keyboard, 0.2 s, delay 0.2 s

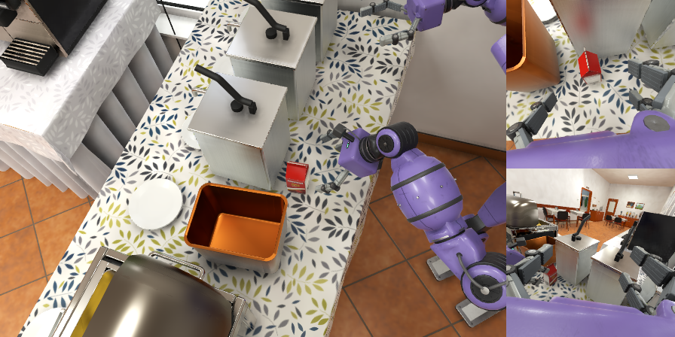R 173 813 823, -97 7 -21, -21 5 98, 128. L 44 1040 557, -61 77 19, 30 0 95, 128. Camera 1194, -12 87 47, 99 14 0

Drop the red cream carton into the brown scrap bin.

L> a1
